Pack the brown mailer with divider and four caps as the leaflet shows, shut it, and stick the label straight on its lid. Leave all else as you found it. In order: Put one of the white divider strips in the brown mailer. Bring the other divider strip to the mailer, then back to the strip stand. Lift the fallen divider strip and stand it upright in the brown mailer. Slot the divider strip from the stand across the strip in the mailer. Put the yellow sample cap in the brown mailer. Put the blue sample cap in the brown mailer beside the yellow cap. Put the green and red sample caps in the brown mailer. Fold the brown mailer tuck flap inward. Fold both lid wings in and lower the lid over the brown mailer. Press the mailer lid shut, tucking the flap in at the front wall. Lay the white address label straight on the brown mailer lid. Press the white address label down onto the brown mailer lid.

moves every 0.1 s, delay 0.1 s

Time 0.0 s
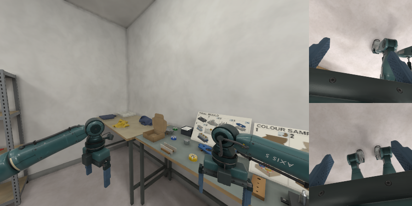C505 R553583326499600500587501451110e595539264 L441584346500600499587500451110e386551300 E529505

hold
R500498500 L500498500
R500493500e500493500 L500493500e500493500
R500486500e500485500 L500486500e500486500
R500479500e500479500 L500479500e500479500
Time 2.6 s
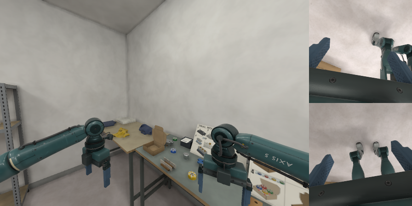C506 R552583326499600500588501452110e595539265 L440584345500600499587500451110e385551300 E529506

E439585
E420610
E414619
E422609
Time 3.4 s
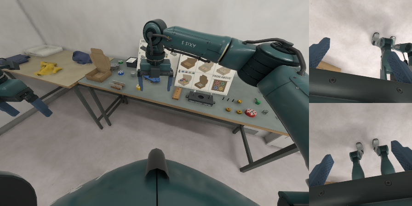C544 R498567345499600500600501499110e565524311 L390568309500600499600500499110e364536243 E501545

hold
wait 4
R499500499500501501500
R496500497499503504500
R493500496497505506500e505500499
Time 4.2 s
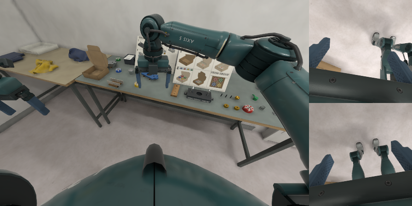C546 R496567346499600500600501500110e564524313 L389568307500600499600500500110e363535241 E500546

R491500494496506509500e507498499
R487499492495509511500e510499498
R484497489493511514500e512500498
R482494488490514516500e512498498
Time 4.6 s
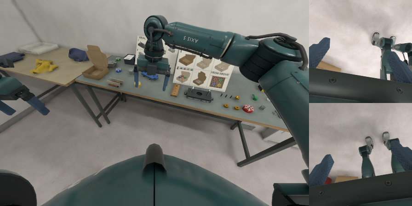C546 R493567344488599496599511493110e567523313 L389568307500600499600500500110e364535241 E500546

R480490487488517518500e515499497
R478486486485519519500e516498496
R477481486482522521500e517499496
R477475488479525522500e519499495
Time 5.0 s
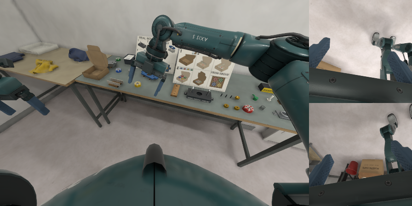C546 R483562337459590485587533464110e572523311 L389568307500600499600500500110e363535241 E500546

R479469491475527523500e521500494
R482464495471529523500e522501493
R485459501466531524500e523501492
R490455508462532524500e525502490
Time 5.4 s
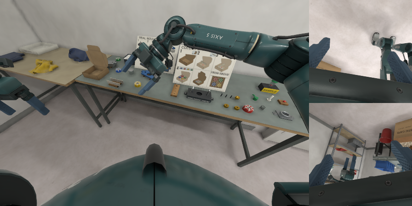C546 R475552334430569480558537428110e581522309 L389568307500600499600500500110e363535241 E500546

R497453517458533524500e525501489
R506456525455534524500e526500487
R515459534452535525500e526501486
R524467540450534526500e526503485
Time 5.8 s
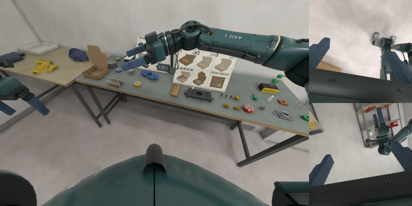C546 R473530340403525496501487401110e591522304 L389568307500600499600500500110e363535241 E500546

R534476545448533526500e524503485
R544489547446534527500e523501484
R551502546446534527500e523502483
R558517542446535527500e523505482
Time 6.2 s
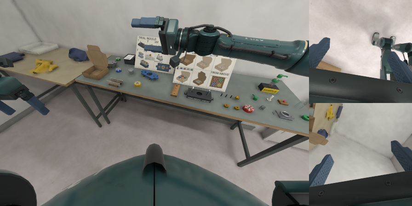C546 R487519358407499537480418446110e602522298 L389568307500600499600500500110e363535241 E500546

R563530534447535527500
R566542524448535526500
R566550511450536525500e518502481
R565558498451537523500e518502480
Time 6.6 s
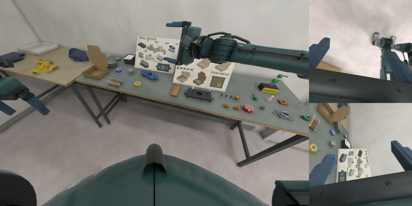C546 R513531373435513575511404527110e611524290 L389568307500600499600500500110e363535241 E500546

R560560484454536520500e516502481
R556561472456535518500e514501481
R550559461459535515500
R544552452462533511500
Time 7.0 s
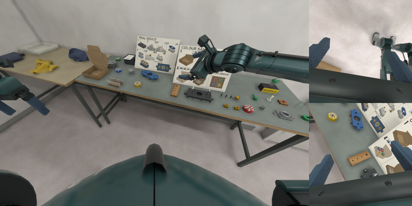C546 R539557368467554578561450561110e619525281 L389568307500600499600500500110e363535241 E500546

R538546446464531508500
R532539444466528506500
R527532443469525504500e507499486
R523524444472523502500
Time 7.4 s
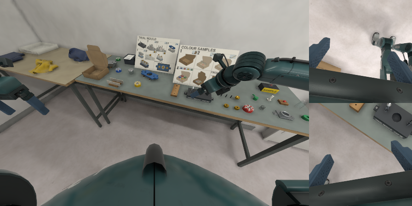C546 R556577346487586550591490541110e623527273 L389567307500600499600500500110e363535241 E500546

R518517449476520500500
R515512454479516499500
R512508461482513498500
R509505468485510498500
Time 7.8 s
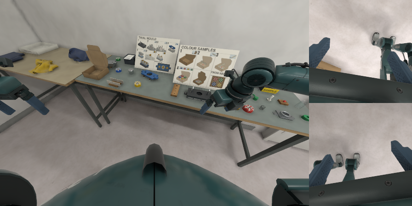C546 R565585324496598518599501513110e626528267 L389567307500600499600500500110e363535241 E500546

R506503476489507498500
R504502483493505499500
R502501491496503499500
R501501497
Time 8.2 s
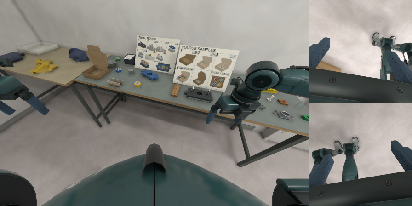C546 R568587312499600502600501501110e628529265 L389567307500600499600500500110e363535241 E500546

hold
R500500500
hold
L502501500500498500492
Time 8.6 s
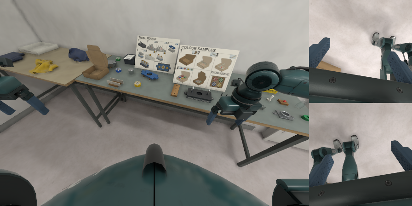C546 R568587312500600500600500500110e627529265 L389567307500600499600500500110e363535241 E500546

L507505501500492500500
L512510502500485500490
L514512502500482500500
L514511502500482500492
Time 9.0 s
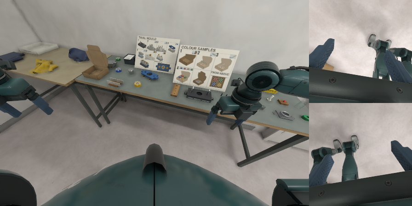C546 R568587312500600500600500500110e627529265 L393570308500600499599500516095e363533241 E500546

L514511502500482500500
L514511502501481500493
L515512502501482499500
L514512502500482499492
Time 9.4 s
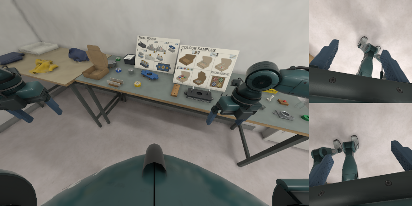C546 R568587312500600500600500500110e627529265 L399575308500600500591500542080e364526242 E500546

L514511503500482500500
L515511503501482500492
L515511502501482499500
L514511502500481499493
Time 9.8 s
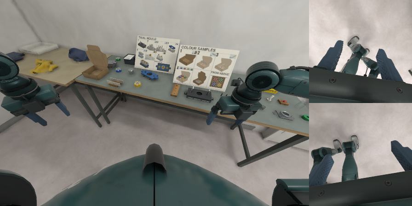C546 R568587312500600500600500500110e627529265 L405580309500600500576500565064e366517245 E500546

L514511502500482500500
L515512502500482500492
L515512502501482500500
L514512503501481500492
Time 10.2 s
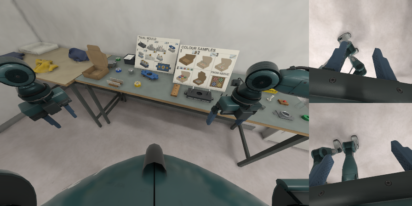C546 R568587312500600500600500500110e627529265 L411585310500600499556501583049e368511251 E500546

L514511502500482499500
L514511502500482499492
L514511502500482500500
L514512502500482500493
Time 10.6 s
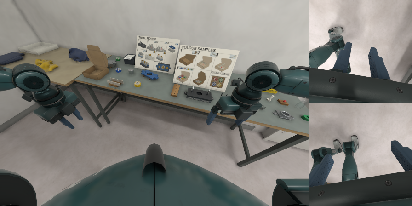C546 R568587312500600500600500500110e627529265 L417590311500600500531500595033e372506257 E500546

L514512502501482500500e507496516
L513511501501483500500
L508506500500489499500
hold
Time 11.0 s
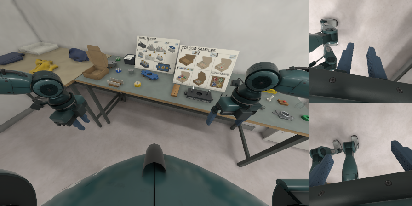C546 R568587312500600500600500500110e627529265 L422595312499600500506500600026e376504265 E500546

hold
L500500500
hold
B505502498
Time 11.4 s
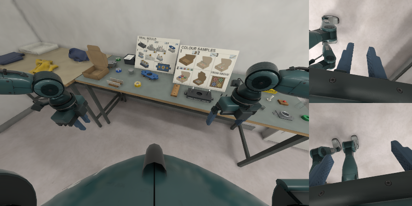C546 R568587312500600500600500500110e627529265 L423595312500600500505500600026e376504265 E500546

B512506494
B520511490
B528516486
B536520482
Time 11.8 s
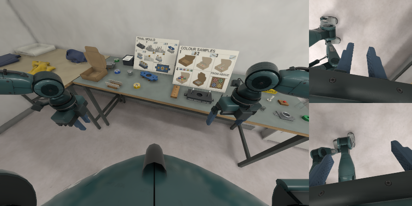C546 R568587312500600500600500500110e628529264 L422595312500600500505500600026e377504263 E500546

B542523479
B547525477
B552527474
B556529472
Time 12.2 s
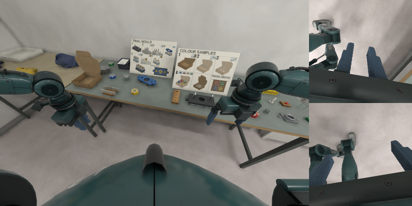C546 R568587312500600500600500500110e627529265 L422595312500600500505500600026e376504266 E500546

B560531470
B563532469
B563533469
B563533469
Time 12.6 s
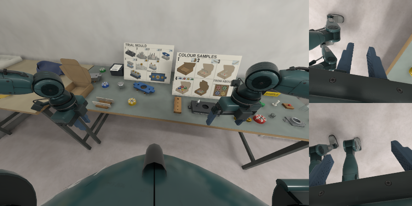C546 R568587312500600500600500500110e629529263 L423595312500600500505500600026e378504261 E500546

B562532469
B560531470
B556530472
B552527474
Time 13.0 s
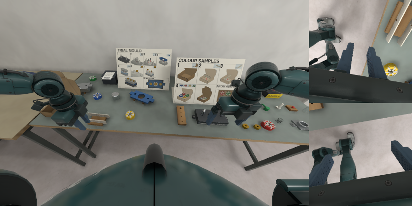C546 R568587312500600500600500500110e629529263 L423595312500600500505500600026e377504261 E500546

B547525477
B541522480
B534518483
B527514486
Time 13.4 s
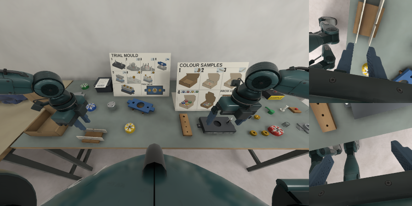C546 R568587311500600500600500500110e628529264 L423595312500600500505500600026e377504262 E500546

B519511490
B511507494
hold
hold
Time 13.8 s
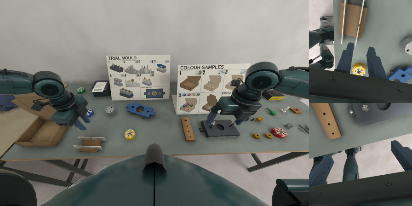C546 R568587311500600500600500500110e628529265 L423595312500600500505500600026e376504265 E500546

hold
hold
hold
L497513501
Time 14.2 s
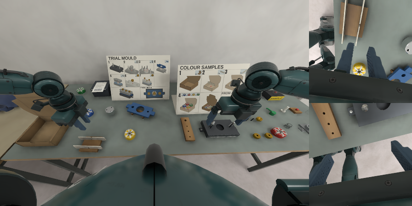C546 R568587312500600500600500500110e628529265 L423595312500600500505500600026e376504265 E500546

L495525502500499500500
L493531502
L493528502
L496517501
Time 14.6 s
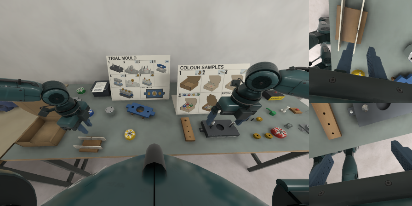C546 R568587312500600500600500500110e627529265 L420605312500600500504500600026e377506269 E500546

hold
L500500500
hold
L500502499
L497511497500498500500
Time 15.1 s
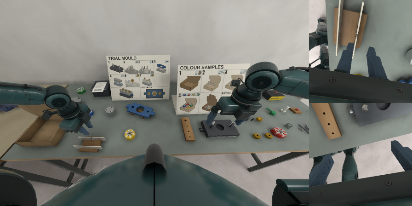C546 R568587312500600500600500500110e627529265 L419608313500600500504500600026e377508271 E500546

L495521495500497500500
L495523497
L498519499
L500516500
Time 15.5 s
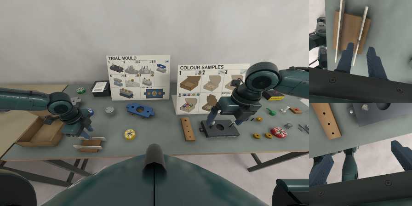C546 R568587312500600500600500500110e628529265 L418615311500600500502500600026e377511273 E500546

L500515500
L500510500
hold
hold
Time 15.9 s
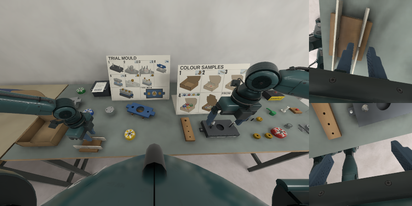C546 R568587312500600500600500500110e627529265 L418621311500600500502500600026e378513276 E500546

L500500500500500500496
L500500500
L500500500500500500496
L500500500500500500496
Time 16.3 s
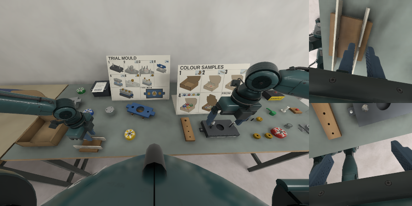C546 R568587312500600500600500500110e627529265 L418621311500600500502500600022e378513276 E500546

L500500500500500500496
L500500500500500500496
L500500500500500500496
L500500500500500500496
